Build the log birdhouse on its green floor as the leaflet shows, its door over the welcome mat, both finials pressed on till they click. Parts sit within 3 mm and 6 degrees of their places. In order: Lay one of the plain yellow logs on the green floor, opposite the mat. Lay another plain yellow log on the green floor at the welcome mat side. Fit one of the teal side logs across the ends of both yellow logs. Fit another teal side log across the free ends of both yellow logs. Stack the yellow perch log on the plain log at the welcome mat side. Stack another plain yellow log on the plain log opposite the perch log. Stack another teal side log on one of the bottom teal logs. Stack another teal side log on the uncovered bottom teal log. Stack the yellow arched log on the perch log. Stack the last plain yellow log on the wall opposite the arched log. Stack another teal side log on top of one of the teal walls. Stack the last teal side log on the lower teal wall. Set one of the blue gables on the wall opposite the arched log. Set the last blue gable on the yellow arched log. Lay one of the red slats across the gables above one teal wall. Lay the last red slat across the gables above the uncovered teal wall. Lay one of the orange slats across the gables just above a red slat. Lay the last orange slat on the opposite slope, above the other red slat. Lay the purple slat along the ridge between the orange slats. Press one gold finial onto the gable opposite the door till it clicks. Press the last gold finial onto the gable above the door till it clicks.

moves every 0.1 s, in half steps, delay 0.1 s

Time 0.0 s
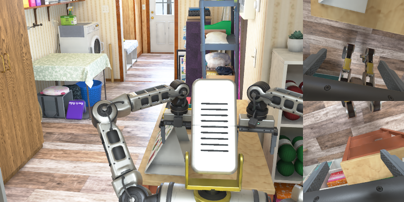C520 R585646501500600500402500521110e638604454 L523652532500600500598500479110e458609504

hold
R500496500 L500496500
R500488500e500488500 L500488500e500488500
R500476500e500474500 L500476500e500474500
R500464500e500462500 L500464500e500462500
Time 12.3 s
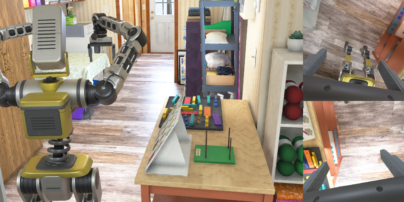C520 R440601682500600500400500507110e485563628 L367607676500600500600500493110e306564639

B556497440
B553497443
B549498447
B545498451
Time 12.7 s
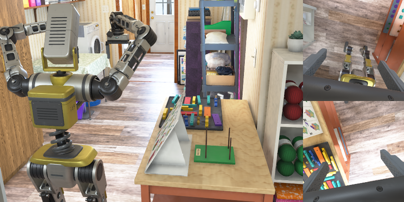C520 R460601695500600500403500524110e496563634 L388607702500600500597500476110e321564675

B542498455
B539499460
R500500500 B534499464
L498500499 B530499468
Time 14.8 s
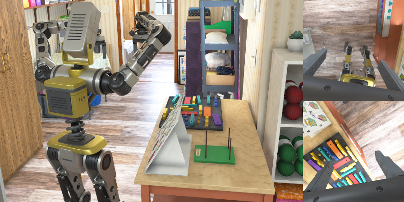C520 R489605707500600500417500555068e512564639 L418607728500600500590500457110e348564716

R524562504500562500500e510506491
R528568505500568500500
R528568505500568500500e518518499
R528568505500568500500e523528501
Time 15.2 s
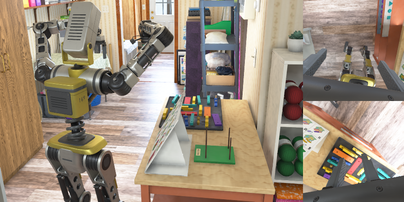C520 R495619707500600500450500587034e515567638 L418607728500600500590500457110e348564716

R528568505500570500500e527534502
R528568505500570500500e526536504
R528568505501570498500e528542505
R528568505501570498500e524540504
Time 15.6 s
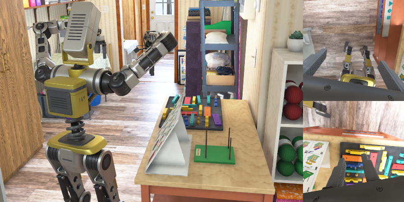C520 R501633708500600500499500600034e520575639 L418607728500600500590500457110e348564716

R529568503500568500500e524540504
R529568503500568500500e519534506
R528568505502570501500e517536505
R528568505500570500500e515538506
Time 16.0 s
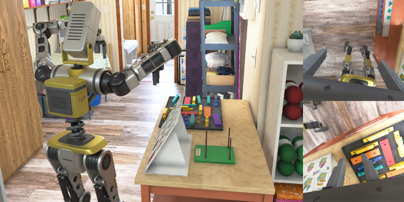C520 R507648709500600500548500588034e524583640 L418607728500600500590500457110e348564716

R530568506500570500500e514538508
R530566506501570498500e515542506
R528566505501570498500
R528568505500568500500e510538506
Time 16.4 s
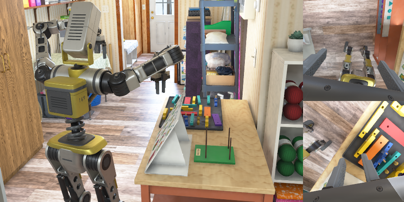C520 R513663711500600500585500552034e527591642 L418607728500600500590500457110e348564716

R528568505500568500500e511546509
R529568503500568500500e508538507
R524558504503558499500
R518544503501546498500
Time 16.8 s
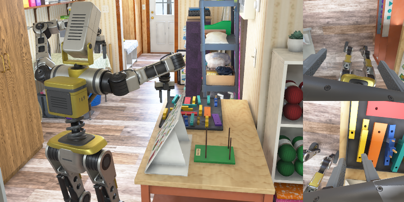C520 R519677711500600499600500505034e529599644 L418607728500600500590500457110e348564716

R512530503500534500500
R508520501500522500500
R504510500
hold
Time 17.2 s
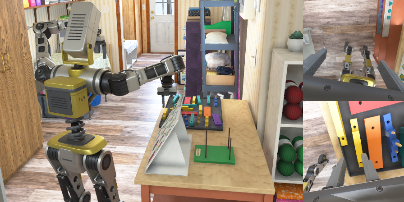C520 R522683712500600500598500483034e529601645 L418607728500600500590500457110e348564716

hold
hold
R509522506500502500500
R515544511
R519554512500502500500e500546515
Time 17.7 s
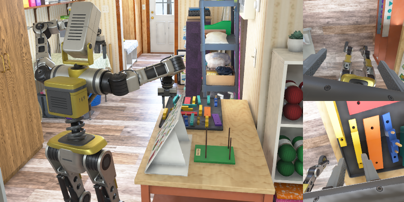C520 R523686712500600500598500482034e528604647 L418607728500600500590500457110e348564716

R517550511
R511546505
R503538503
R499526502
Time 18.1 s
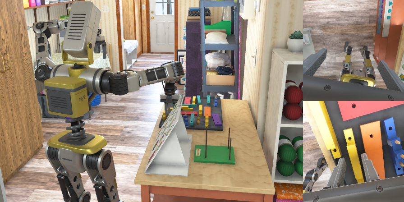C520 R526697714500600500598500481034e528611650 L418607728500600500590500457110e348564716

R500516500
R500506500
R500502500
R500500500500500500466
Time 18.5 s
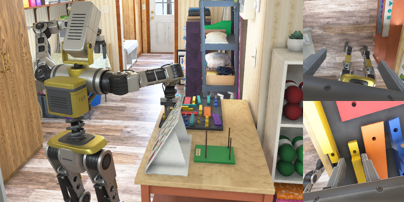C520 R526700714500600500598500481034e528612650 L418607728500600500590500457110e348564716

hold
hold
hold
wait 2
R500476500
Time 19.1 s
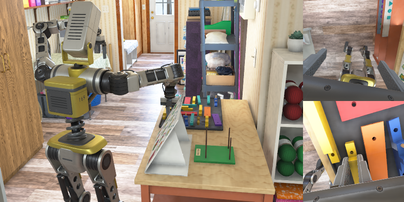C520 R526700714500600500598500481017e528612650 L418607728500600500590500457110e348564716

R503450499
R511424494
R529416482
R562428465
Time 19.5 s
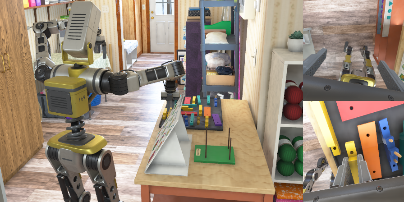C520 R529686713500600500598500481017e530606645 L418607728500600500590500457110e348564716

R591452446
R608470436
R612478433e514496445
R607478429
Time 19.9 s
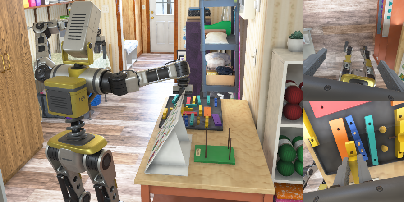C520 R550678700500600500598500481017e534604632 L418607728500600500590500457110e348564716

R599474422
R590472412
R581472403
R573470396
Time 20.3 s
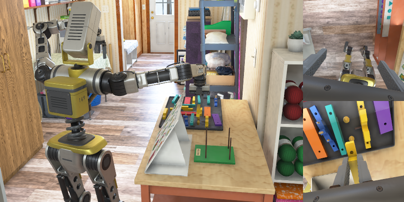C520 R570672682500600500598500481017e536605619 L418607728500600500590500457110e348564716

R564472390
R556476385500498500500
R549482380
R542490377
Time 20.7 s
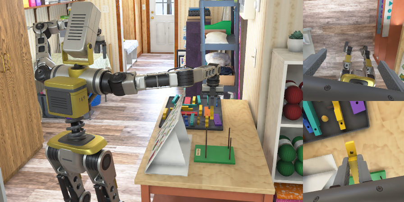C520 R582667657500600501598500482017e535608602 L418607728500600500590500457110e348564716

R535494376
R528498373
R522500371
R516500371
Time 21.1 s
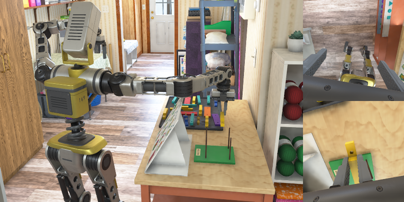C520 R589666630500600501598500482017e531615586 L418607728500600500590500457110e348564716

R512500375e472542447
R508500391
R503502413
R502500438
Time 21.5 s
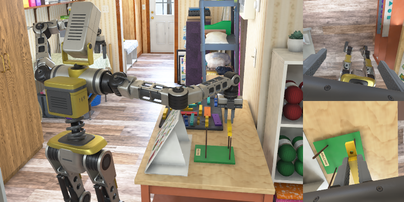C520 R590666606500600501598500482017e526622576 L418607728500600500590500457110e348564716

R501500461
R500500483
hold
hold
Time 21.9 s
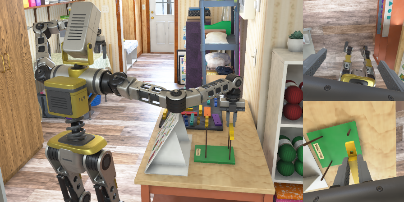C520 R590666601500600500598500482017e524623575 L418607728500600500590500457110e348564716

R499500523
R497500550
R495498580
R494498599
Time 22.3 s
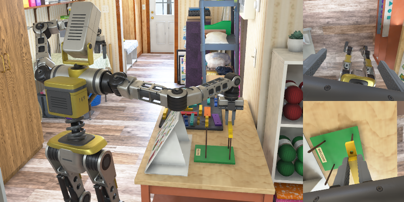C520 R590666611500600500598500482017e526621578 L418607728500600500590500457110e348564716

R492498609
R491500611
R494500610
R495502608
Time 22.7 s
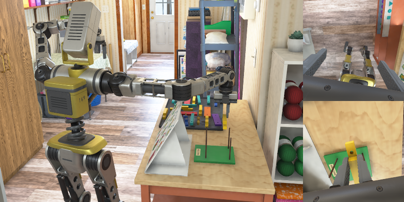C520 R588666634500600500598500482017e532613589 L418607728500600500590500457110e348564716

R494514605
R494532595
R496564568
R497592538
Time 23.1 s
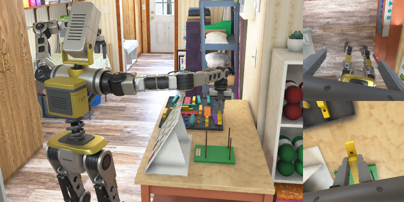C520 R587673654500600500598500482017e536610604 L418607728500600500590500457110e348564716

R500606515
R501604503
R501590498
R501568498e502514522
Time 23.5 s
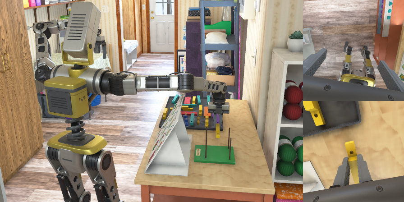C520 R587695656500600500598500482017e536615611 L418607728500600500590500457110e348564716

R501542498e501510518
R502520501
hold
hold
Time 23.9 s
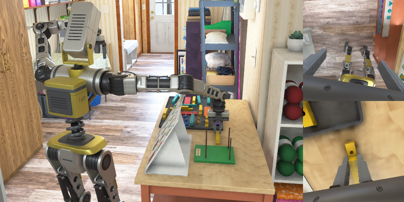C520 R587701656500600500598500482017e537617613 L418607728500600500590500457110e348564716

R500500500
hold
R500500500500498500512
hold
R500500500500500500500
hold
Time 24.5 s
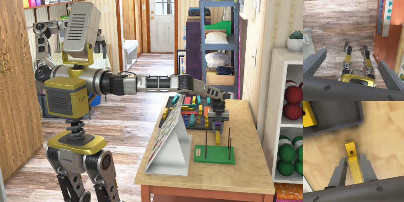C520 R587701656500600500598500483029e537617613 L418607728500600500590500457110e348564716

R499500497
R498500484
R495498470
R494498467
R495500476
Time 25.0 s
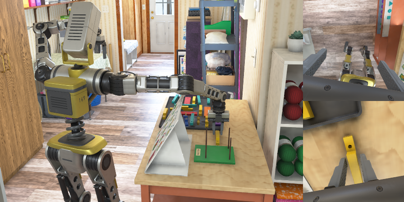C520 R586701651500600500598500483029e536616608 L418607728500600500590500457110e348564716

R498500484
R499500491
R500500496
hold
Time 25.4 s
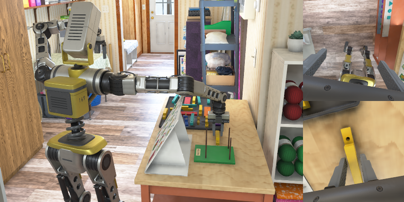C520 R586701649500600500598500483029e536616606 L418607728500600500590500457110e348564716

R498500499500500500471
hold
R500500500
hold
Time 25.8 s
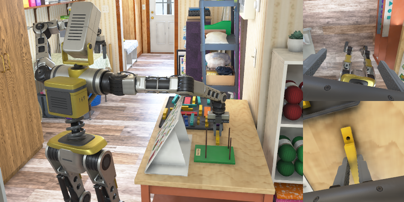C520 R586701649500600500598500483017e536616605 L418607728500600500590500457110e348564716

hold
hold
R500476500
R500448500
R500418500
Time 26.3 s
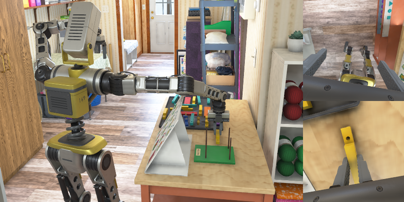C520 R586696649500600500598500483017e536615603 L418607728500600500590500457110e348564716

R500400500
R500390494
R500394483
R503414456
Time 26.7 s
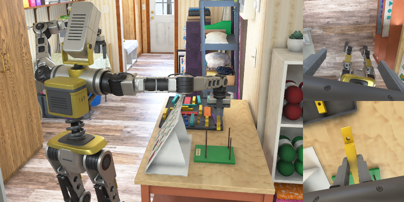C520 R586673647500600501598500483017e534612596 L418607728500600500590500457110e348564716

R508438428
R511470405
R510492392
R509502389
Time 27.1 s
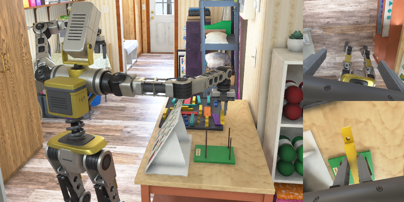C520 R588665628500600501598500483017e530615585 L418607728500600500590500457110e348564716

R510502392
R510502401
R509502415
R506502438
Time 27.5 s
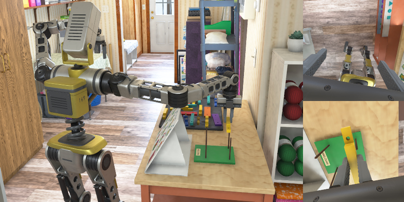C520 R590665607500600501598500483017e525620576 L418607728500600500590500457110e348564716

R503502460
R501500481
hold
hold
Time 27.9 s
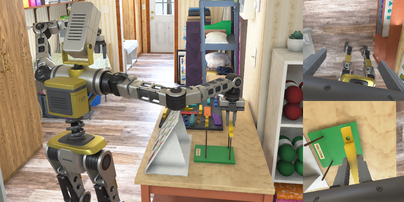C520 R590666602500600500598500483017e524620574 L418607728500600500590500457110e348564716

hold
R501512503
R502522501
R500528500
R500532500
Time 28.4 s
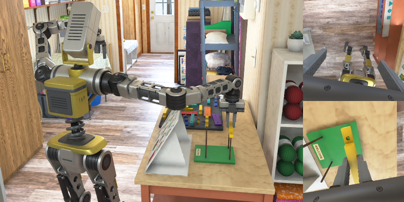C520 R590669602500600500598500483017e524620574 L418607728500600500590500457110e348564716

R500552500e498510499
R502570501
R503582499
R501584498
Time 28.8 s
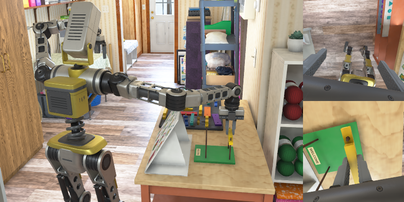C520 R590681602500600500598500483017e524621574 L418607728500600500590500457110e348564716

R500574500
R500562500
R502540501
R500522500
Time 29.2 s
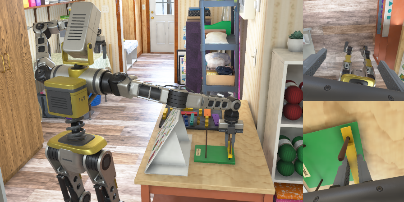C520 R590696602500600500598500483017e526620577 L418607728500600500590500457110e348564716

hold
hold
R500500500
hold
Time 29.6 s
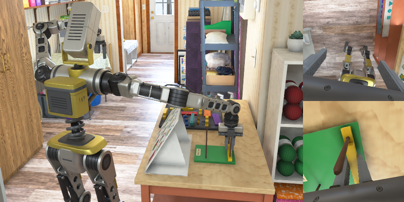C520 R590698602500600500598500483017e526620578 L418607728500600500590500457110e348564716

R500500500500500500510
R500500500500500500509
hold
hold
R500496500
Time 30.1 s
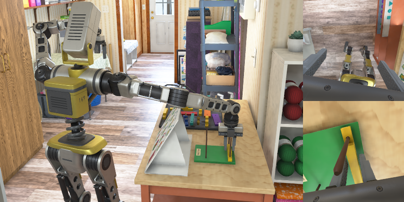C520 R590698602500600500598500483026e526620578 L418607728500600500590500457110e348564716

R500476500
R500450500
R500422506
R498406516
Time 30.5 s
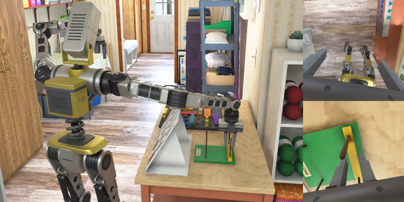C520 R590688602500600500598500483026e525620575 L418607728500600500590500457110e348564716

R497404544
R493414575499500502508
R491444607
R491476624
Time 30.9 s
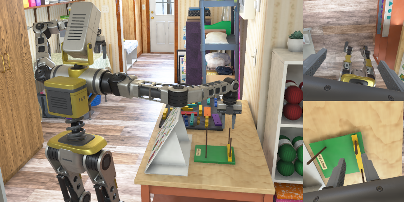C520 R589671617500600500598500483034e528617580 L418607728500600500590500457110e348564716

R488496629
R486500630500500500500
R479502630
R472504627
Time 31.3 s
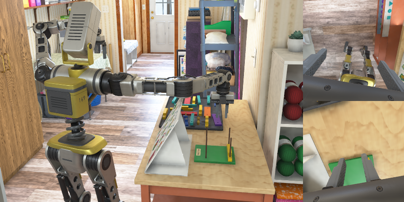C520 R586670645500600500598500483034e534613595 L418607728500600500590500457110e348564716

R465508624e514480577
R461512622
R455514620
R448520617
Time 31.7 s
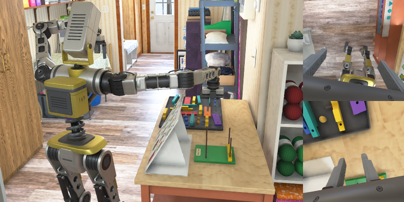C520 R578673671500600500598500483034e536609613 L418607728500600500590500457110e348564716

R444520615
R439522613
R433522611
R426522606
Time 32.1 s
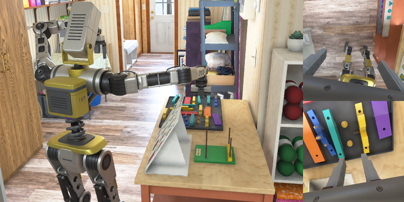C520 R564677695500600500599500483034e535610631 L418607728500600500590500457110e348564716

R424522601
R419520599e470504583
R414520594e465504581
R412518594e458506582
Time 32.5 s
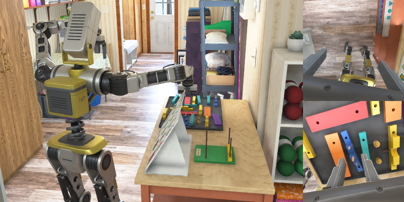C520 R547682717500600500598500483034e528612649 L418607728500600500590500457110e348564716

R407518590e453514578
R406516583e450516575
R416514567e453512561
R432510554
